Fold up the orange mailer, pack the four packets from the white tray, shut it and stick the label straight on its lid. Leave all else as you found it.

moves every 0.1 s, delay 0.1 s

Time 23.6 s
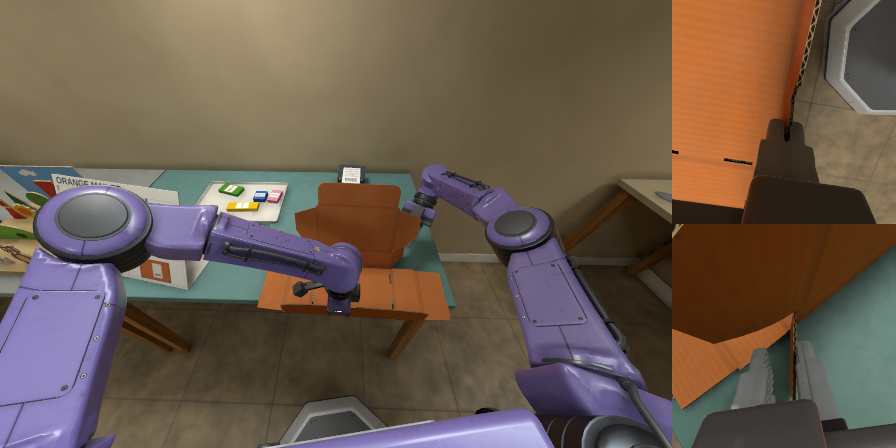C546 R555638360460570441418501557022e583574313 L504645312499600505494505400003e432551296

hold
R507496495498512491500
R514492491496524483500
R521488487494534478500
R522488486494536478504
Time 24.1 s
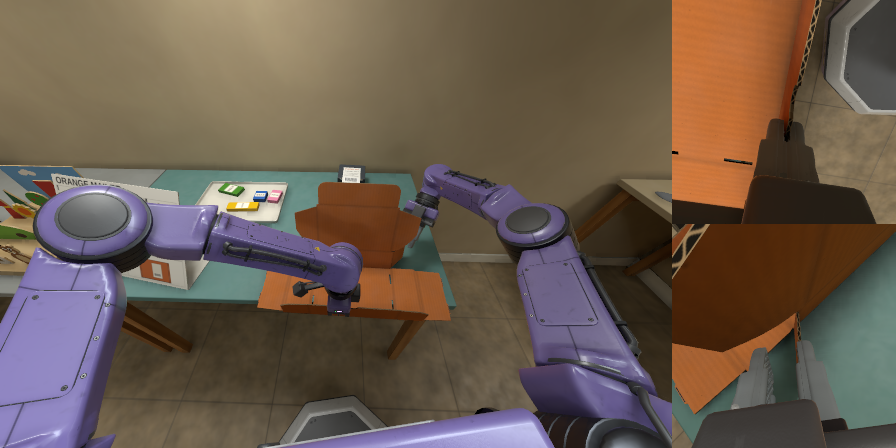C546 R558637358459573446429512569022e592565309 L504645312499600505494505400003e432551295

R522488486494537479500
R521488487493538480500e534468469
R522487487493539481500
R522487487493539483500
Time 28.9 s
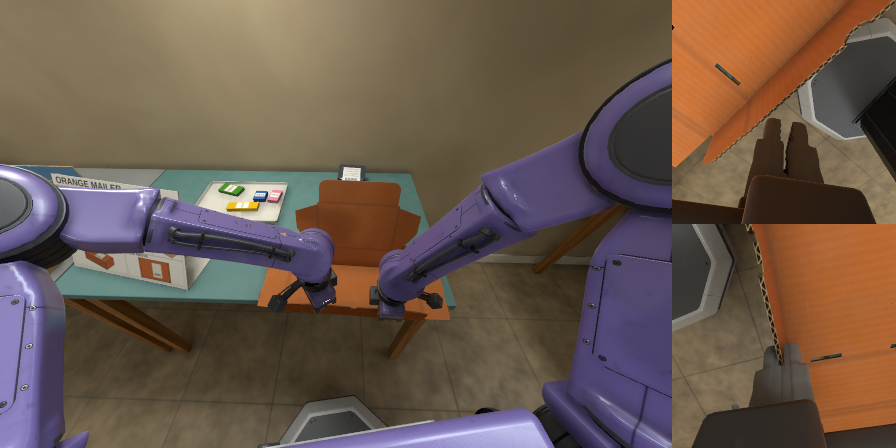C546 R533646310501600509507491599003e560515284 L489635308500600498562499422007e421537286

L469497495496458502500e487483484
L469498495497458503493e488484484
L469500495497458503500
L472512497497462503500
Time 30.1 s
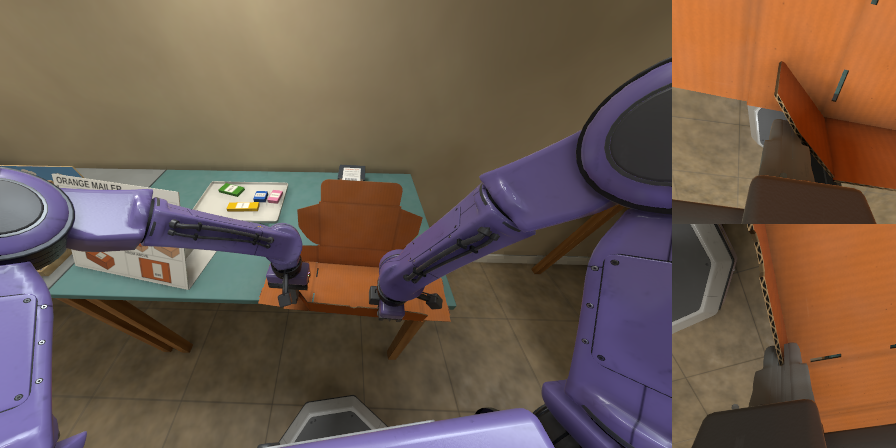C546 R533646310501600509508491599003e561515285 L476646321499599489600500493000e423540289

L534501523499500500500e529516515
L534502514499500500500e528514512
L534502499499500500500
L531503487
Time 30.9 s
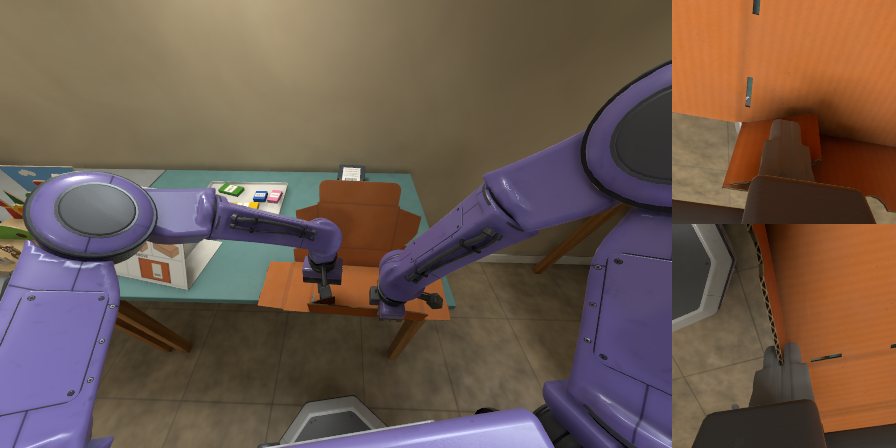C546 R533646310501600509507491599003e561515285 L493645322498599487600501493000e436543293

L478461516502501498500e474484489
L468463513505503491500e451486483
L455475509509506480500e417498473
R499500500498501500500 L444488510513508470500e394518462
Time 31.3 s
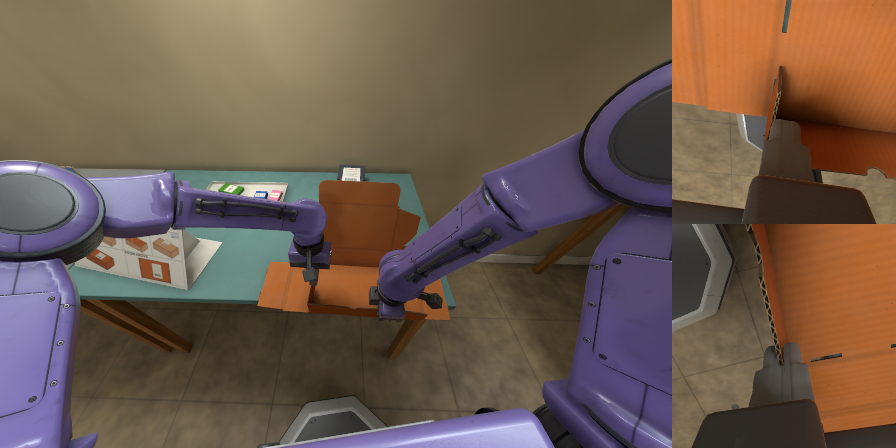C546 R533647310501600509507491599003e561515285 L483634327508599492599491489000e420539287

R499500502495501500500 L440494516515508464500e389541453
R499500503492500501500 L446497532512504467500
R500501504491500501500 L458501553505497473500
R501501503492500502500 L476506571497493479500
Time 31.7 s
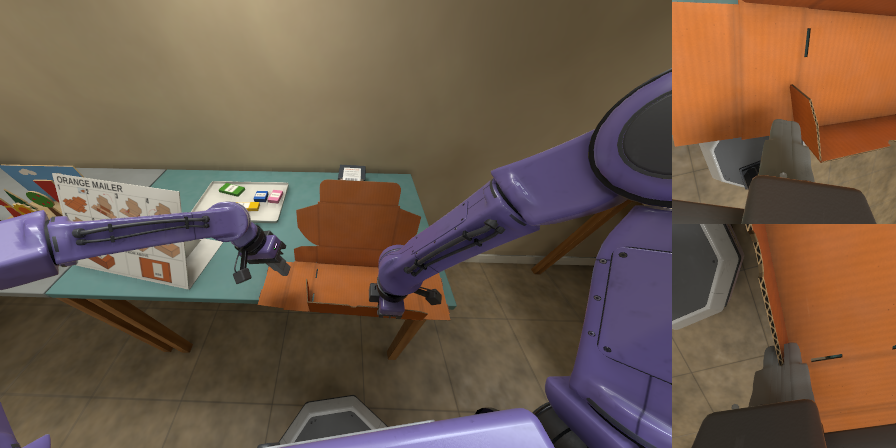C546 R534646311501600502507498600003e569518289 L465632337546589505588456480000e390553275

L494511578492492482500e523544535
L514516572490494484500e542546546
L534522559490498486500e557546547
L542529538493500490500e555542539
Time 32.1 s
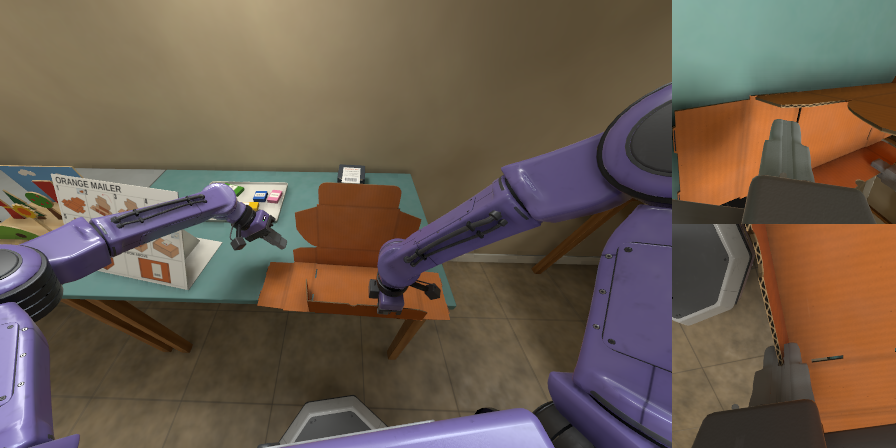C546 R533646311500600498507502600003e572520290 L466637362563578499578438492000e401569288

R501501500 L536538516496501494500e539535522
L522536501e517525507
L510522496
R499501499499500500500
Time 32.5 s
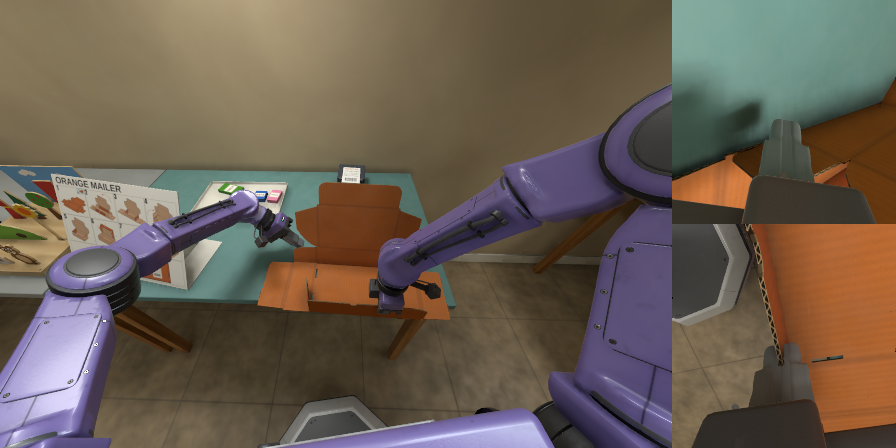C546 R533646311500600498507502600003e572520290 L475648365567574496574433494000e411579294

L501501500
hold
hold
R500501500 L498499488502499500500
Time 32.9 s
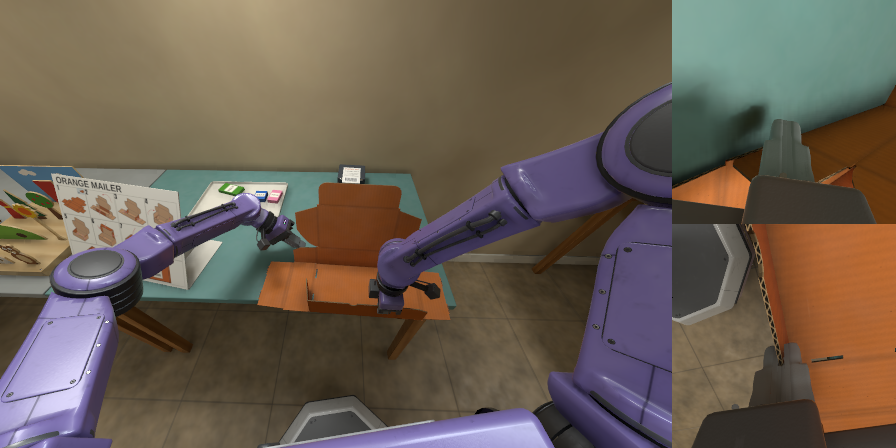C546 R533646311500600498507502600003e572520290 L475649365567574496574433494000e411579294

L497498475504498500500
L497497466508497502500
L501496466512495506500
L509495470516494513500
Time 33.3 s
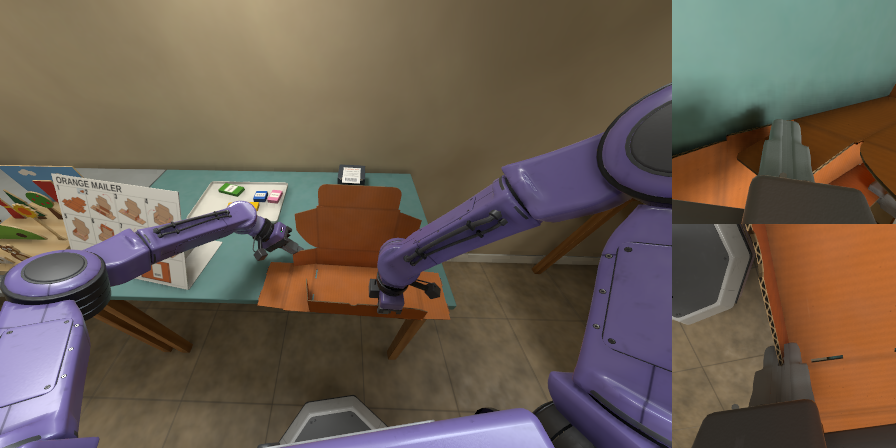C546 R533646312500600498507502600003e573520290 L474648356565576505576436491000e400572287

L516494473518493520500
L522494476517494526500
L523496478514494530500e589405507
L521499478509495530500e611417500
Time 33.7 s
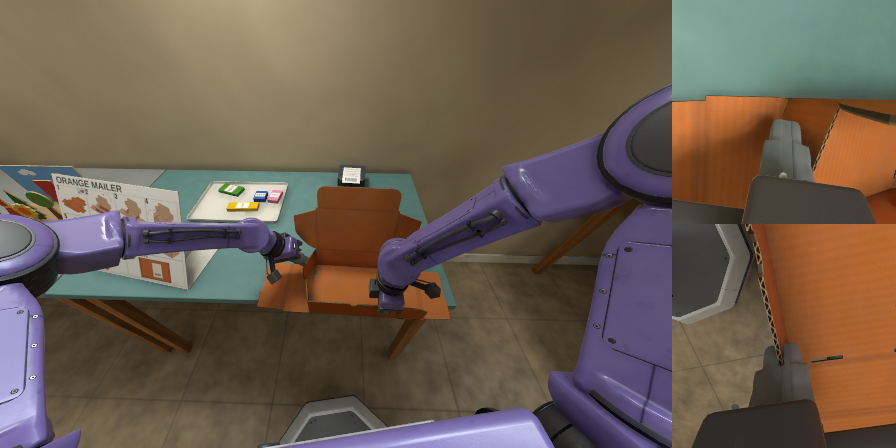C546 R533646311500600498506502600003e573520290 L481646347541588526591462487000e412545288

L520502478504495529500e613442492
L522504485501496526500e594471491
L527504493499496523500e570495496
L529504504498498515500
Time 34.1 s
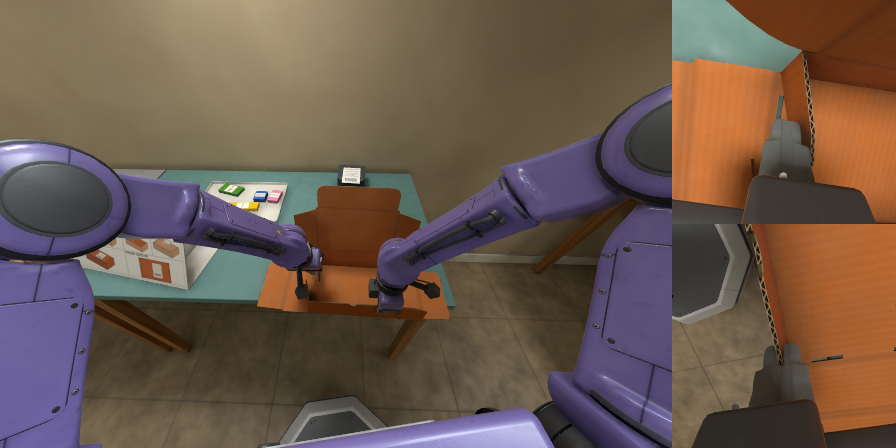C546 R533646312500600498507502600003e572520291 L488647342509595531599493491000e446531286

L528503512498499508500
L522503515
L515500513
L503490503
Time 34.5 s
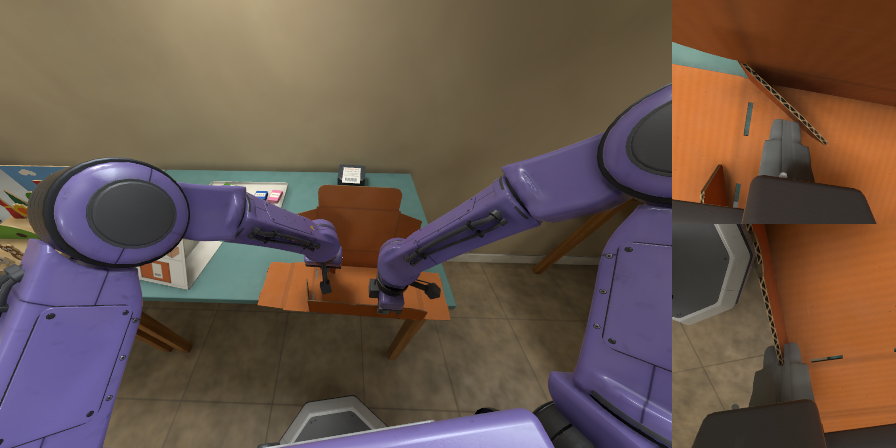C546 R533646311500600498508502600003e572520290 L496648346502596529600501492000e453536288

L491478493
L481464488501500498500
L474458486501500496500
L462461478496501490500
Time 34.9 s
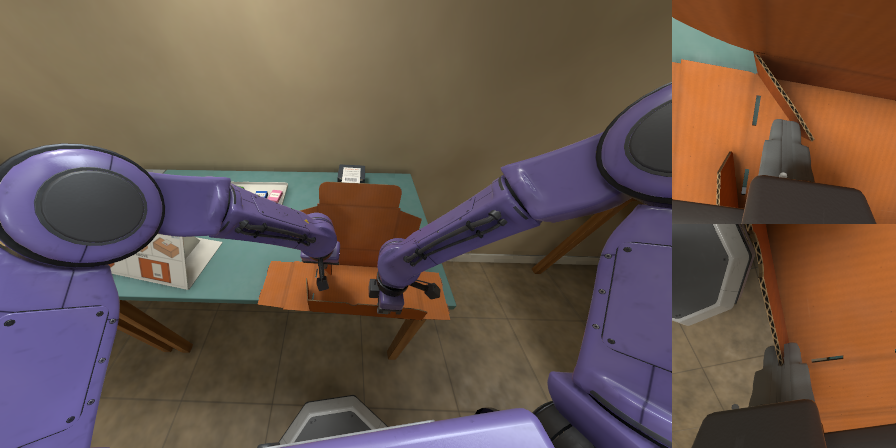C546 R533646312500600498507502600003e572520290 L491638343504595530600499492000e446528283

L449470468491502483500
L437481464489498476500
L431489468489491472500
R500500499499500503500 L429498477490482471500e388539453
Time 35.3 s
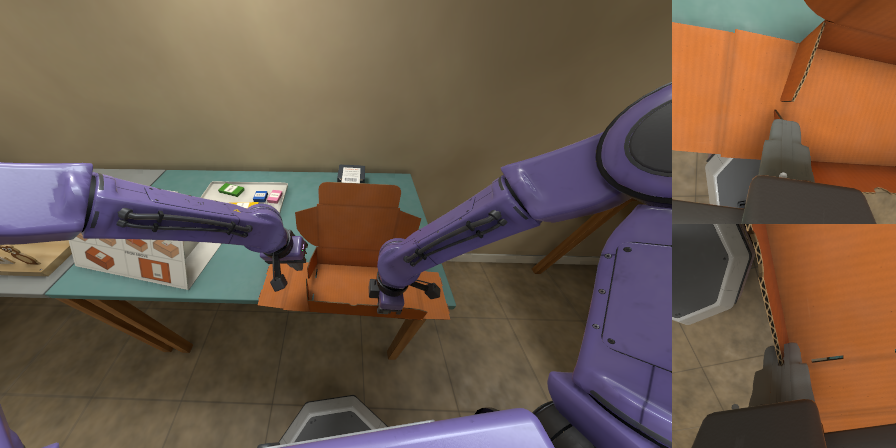C546 R533646311500600498507502600003e572520290 L472629332526594521596474496000e411526273

R502499499500500505500 L430507485490476471500e401552448
R503498499500500507500 L432520490491474472500e418562447
R503498499500500508500 L437533492493475473500e433572447
R503498499499501508500 L448548492498479476500e451574454
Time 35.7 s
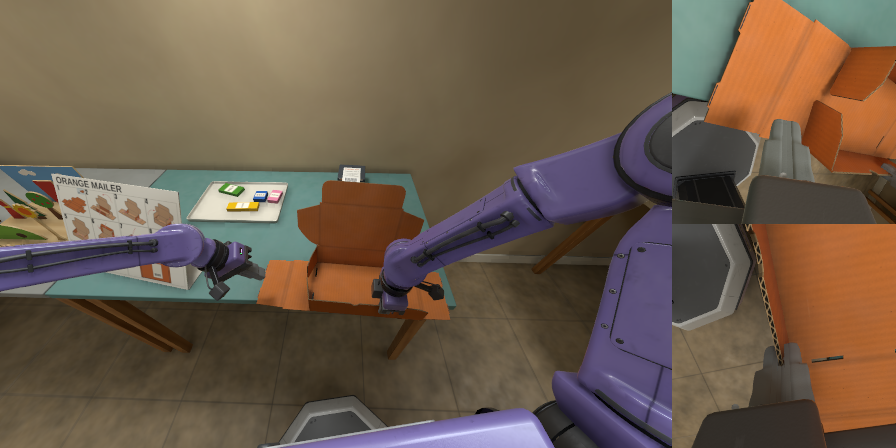C546 R534645311495600499507501600003e577520289 L448634328551582524579444526000e380546254

R503499499499501508500 L461558493502484480500
L480557494504490488500
L495548497503495494500
L504530499
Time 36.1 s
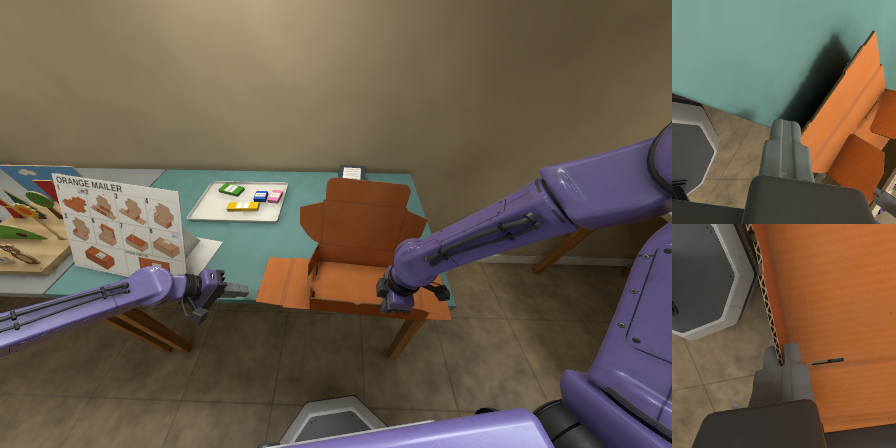C546 R535645311489599499507502600003e583521288 L438653326562571534562429535000e371566246

hold
hold
hold
hold
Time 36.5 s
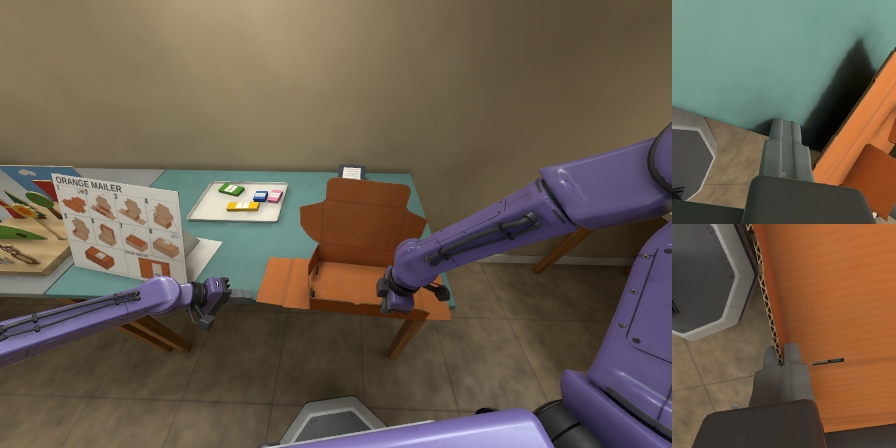C546 R535645311489599499507502600003e582521288 L439656326562571535562429534000e372568248

L500500500
L506500500
L516500499
L525500498
L530500497
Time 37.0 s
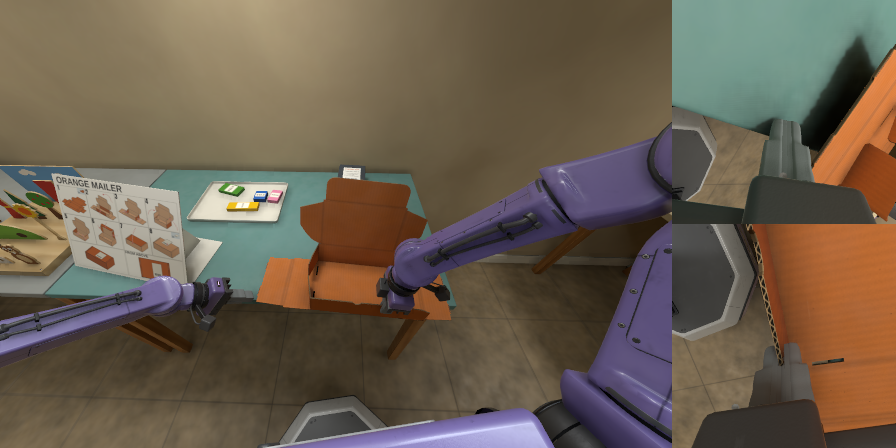C546 R535645311489599499507502600003e582521288 L442656325562571535562429534000e373566251

L528493499500502500500
L525480502500506500500
R498501501499500501500 L523468506500511500500
R497501500499499499500 L522463509500514500500
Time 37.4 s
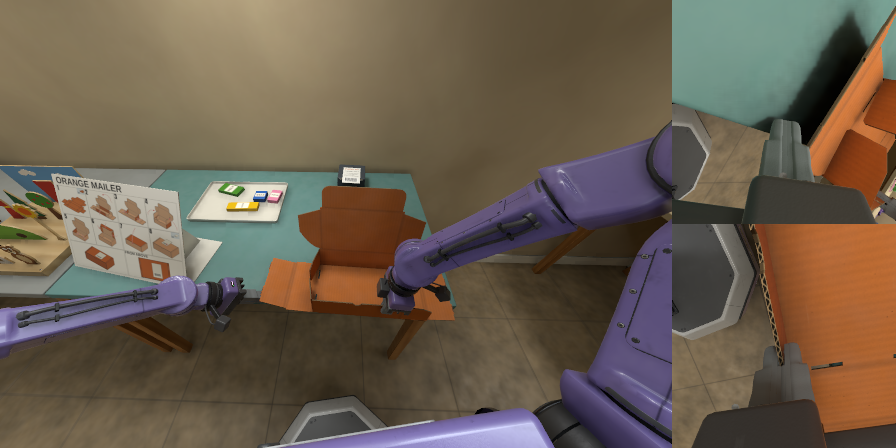C546 R535645311489599499508502600003e582521288 L451653325563571532563429532000e375562256

R497502500499499496500 L523464510500517500500
R496503500499499494500 L524466512500518500500
R497504500498499492500 L526470514500521500519
R497504500498499491500 L529474515500523500500
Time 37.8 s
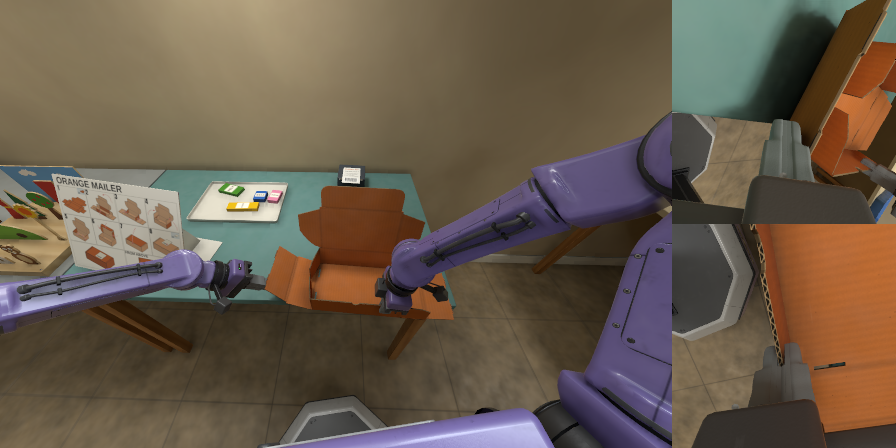C546 R534645312492600500509501600004e577520289 L459640329568571519569430519000e379558262

R498504499498498493500 L532481515500523500535e523501535
L534487512500520502500e526500535
L534493509500515504527e527497532
L534498505500511507500
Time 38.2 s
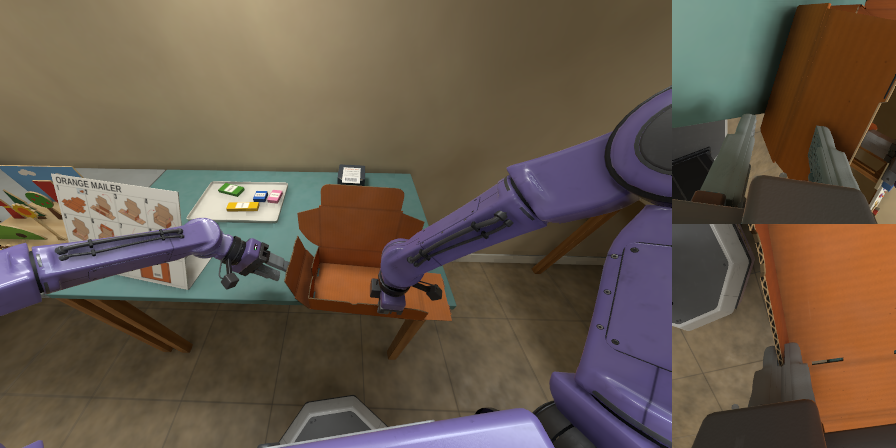C546 R533646311498600499509501600003e573520289 L470634333569572500572431500058e388558274

R500502499 L534503503500507506500
L534508500
L532511498500500502497
L529512498501499505500
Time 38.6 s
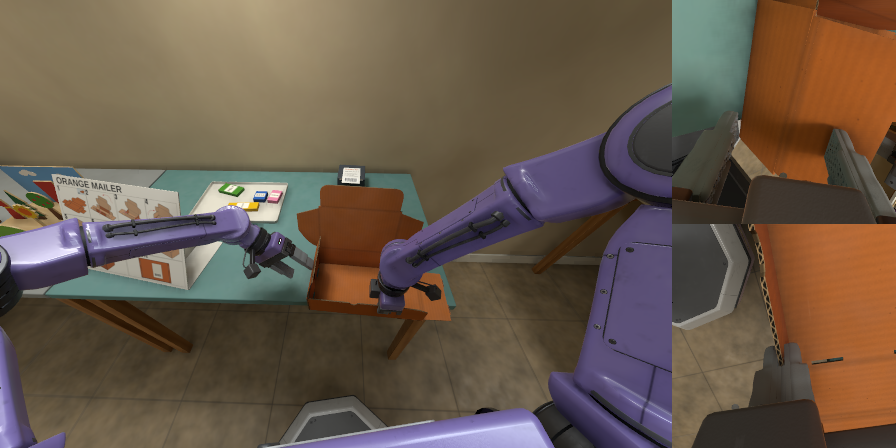C546 R533646312498600499509501600003e572520290 L482635334564576494576435494070e397556282

L524513498501500510500
L519514499502500516500
L512514499502500521500
L506514499502500523500
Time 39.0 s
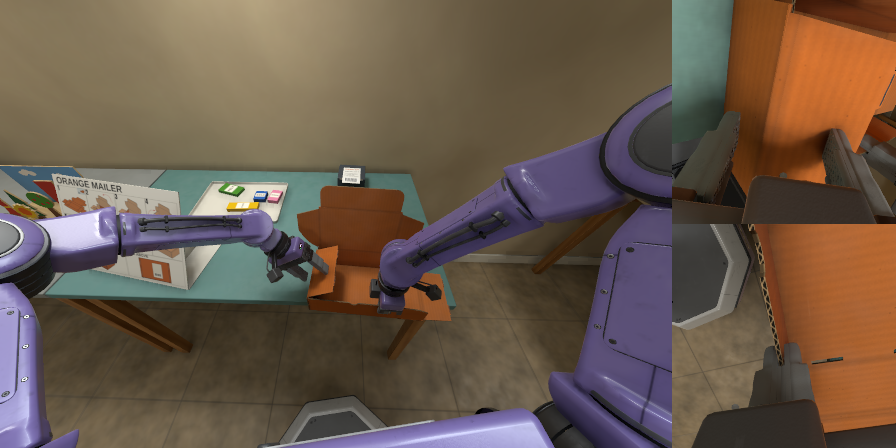C546 R533646312499600499509501600003e572520290 L490640334554584496584446494067e410549288

L502513500502500521496e546476507
L499511500501500516500
L497513500501500512493
L497517500501500509500
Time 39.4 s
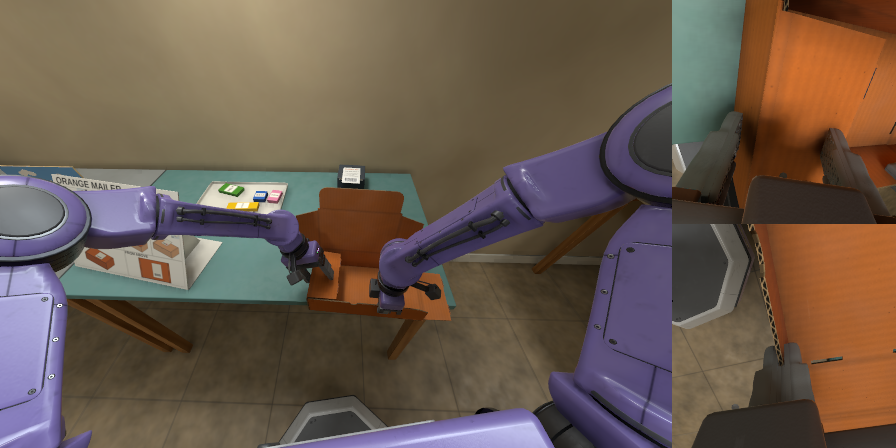C546 R533646312499600499508501600003e572520290 L491643334534594497594466493058e423542290

L497523501503500514489
R500502499498499499500 L495525503509499526500
L496520504511499529500e574484496
L497512504509499521500e542495499
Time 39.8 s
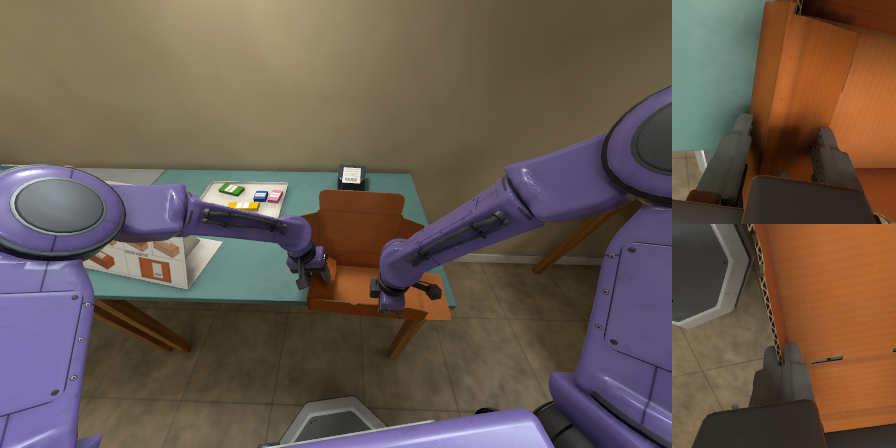C546 R534646311499600498508502600003e573520290 L490650334514599503599487492047e443538290

L497503503504499509500e497509506
L497501502e474517510
L496501503503500501490e472518509
L497502509515500502494e497498499
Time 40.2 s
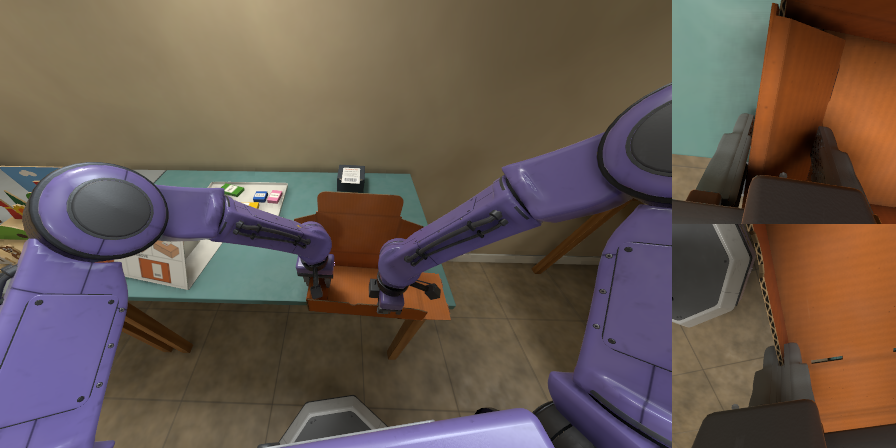C546 R533646311499600498508502600003e573520290 L489652335501600508600500492047e439542293

L496502514529500504489e535475485
L496501516535501504500e568464473
L495501514533502503497e568474473
L495500511525502502490e542490484
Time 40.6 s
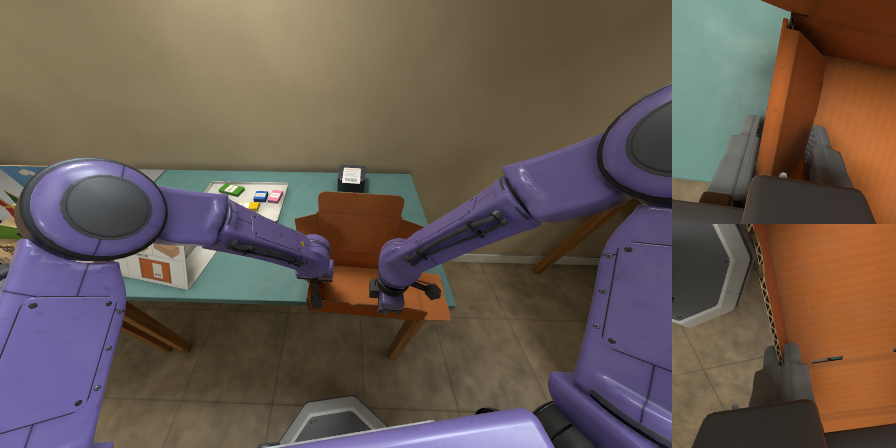C546 R533646312499600498508502600003e572520291 L488652340497592539600506493037e454533286

L495498508515501501500e511499496
L494498506507500501490e495502503
L494497505503499502490e491502504
L495497503502499503490e494501503
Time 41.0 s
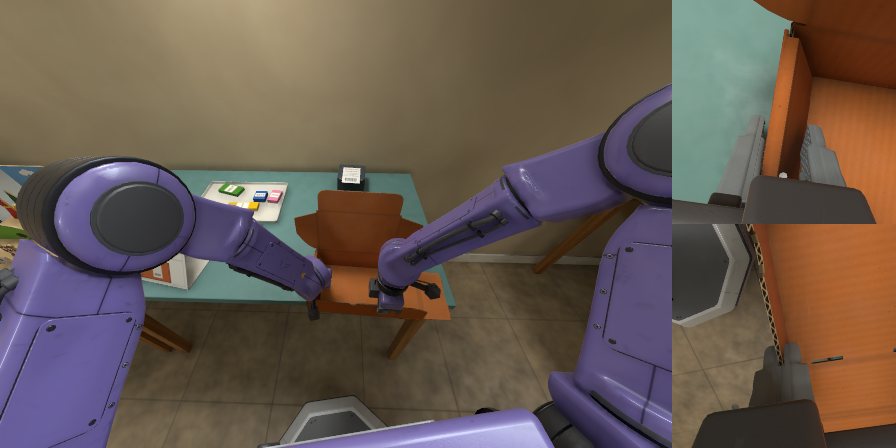C546 R533646312499600498508502600003e572520290 L487652341499585553599506491028e454532286

L496498502502499503490
L497499502502499503490
L497500502501499503490
L498501502501498503490
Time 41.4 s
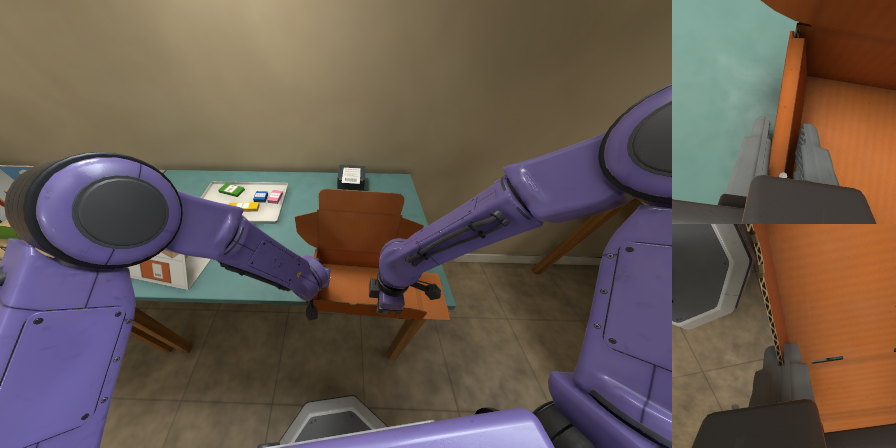C546 R533646312498600499508501600003e573520290 L486651341500584554599506491022e451533286

L498501502501498504490
hold
hold
hold
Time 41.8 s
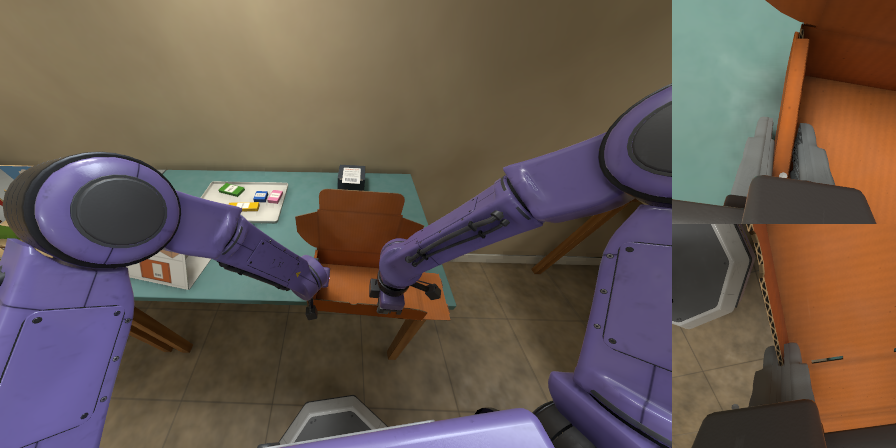C546 R533646312499600499508502600003e573520290 L486651341500584554599506492019e452533286

L499498502e504501499
L500497502e500501500
L500495502e500500499
L500495501501499503491e503498498
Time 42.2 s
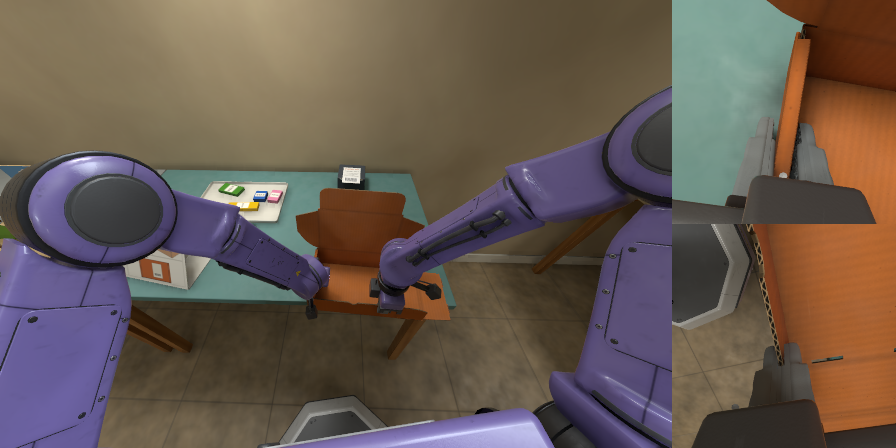C546 R533646312498600499508501600003e573520290 L486650341499584554599507492017e450533286

hold
hold
hold
hold
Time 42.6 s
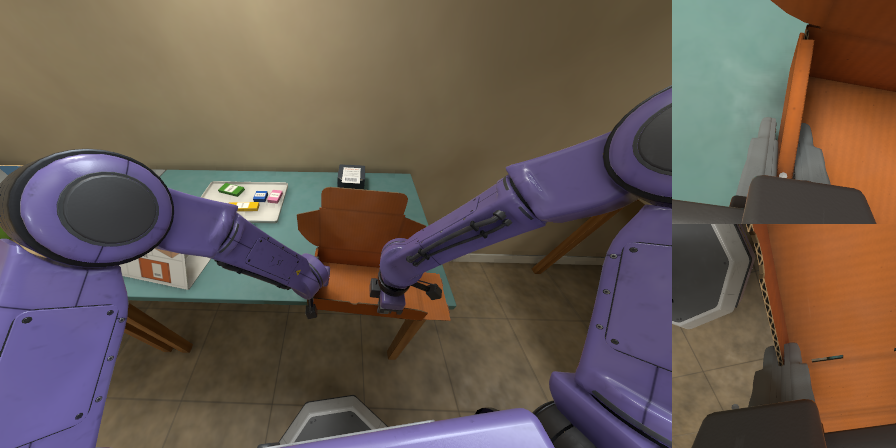C546 R533646312499600499509501600003e573520290 L486649342498584555599508492014e450532286

hold
L500509500500499501504
L499518500e499516511
L499523500e496521515
L498520501501499502506e493521514
